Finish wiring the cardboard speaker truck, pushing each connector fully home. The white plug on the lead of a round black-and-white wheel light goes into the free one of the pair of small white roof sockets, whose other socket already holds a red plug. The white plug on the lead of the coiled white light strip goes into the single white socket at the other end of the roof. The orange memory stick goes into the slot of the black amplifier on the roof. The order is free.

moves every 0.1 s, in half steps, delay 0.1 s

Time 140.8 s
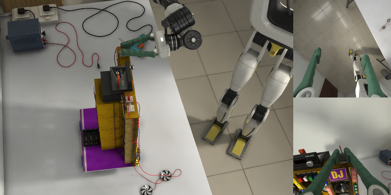C557 R490763472402509485485500599012e527764559 L701701363498600496415500553124e702665438

R502510500
R502514500
R502516498
hold
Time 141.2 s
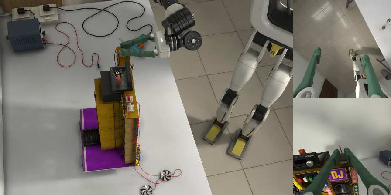C557 R490763472401508485485500599012e527763558 L701701363498600496415500553124e703665438

hold
hold
hold
R502510498
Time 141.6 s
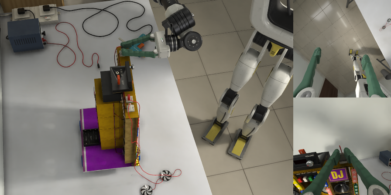C557 R490763472401507486486500599012e527763558 L701702363498600496415500553124e702665438

R502506498502500498510
R502506498502500498508
hold
hold
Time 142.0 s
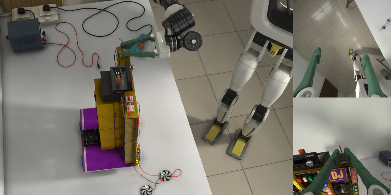C557 R490763472401507486486500599013e527763558 L701702363498600496415500553124e702665438

hold
R500500502
hold
hold
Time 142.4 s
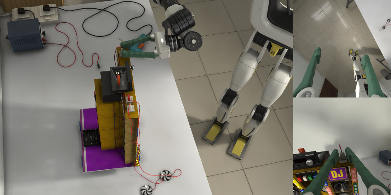C557 R490764472401508486485500599020e527764558 L701701363498600496415500553124e702665439

hold
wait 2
R500498500
R502496500
R508496500500498498500
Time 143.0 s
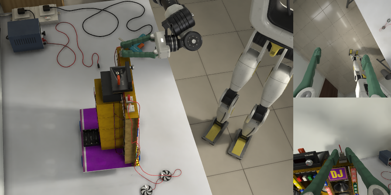C557 R490764472401508486485500599020e527764558 L701701363498600496415500553124e703665439

R514496501500496496503
R522492503502492494500
R530490504502486492513
R540488508501480490500
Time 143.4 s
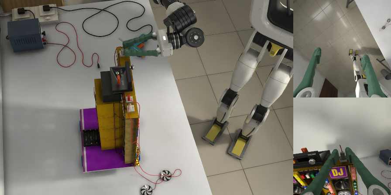C557 R493762472402511482482500598021e528766560 L701701363498600496415500553124e703665439

R551484513503474488518
R561478519505470488500
R569474522505470488521
R573472522505472490500
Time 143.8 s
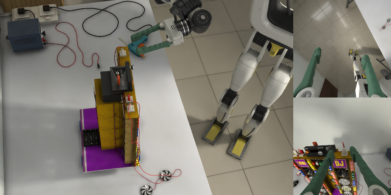C557 R504759475409521465464500593049e531774569 L701701363498600496415500553124e703665438

R571474520506474492513
R563476519504478492500
R557478519504482494500
R545482514504486496500
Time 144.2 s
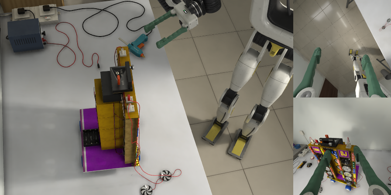C557 R519753479419529449447500585070e544792571 L701701363498600496415500553124e703665438

R530486508504492496500
R514492505
hold
R500502500
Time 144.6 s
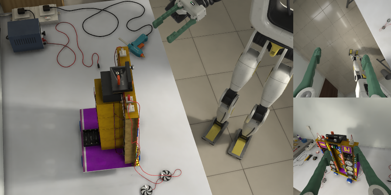C557 R526750482424533444440500580070e553799565 L701701363498600496415500553124e702665439

hold
R500500500
hold
hold
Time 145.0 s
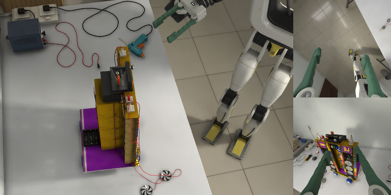C557 R526750482424533444441500581070e552799566 L701701363498600496415500553124e703665438

hold
hold
hold
hold
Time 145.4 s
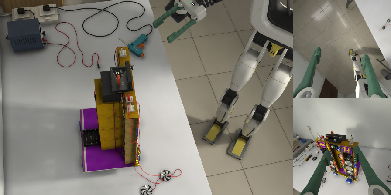C557 R526750482424533444441500581070e552799566 L701701363498600496415500553124e703665438

hold
hold
hold
hold
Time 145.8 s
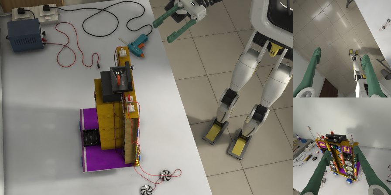C557 R526750482424533444441500581070e552799566 L701701363498600496415500553124e703665438

done
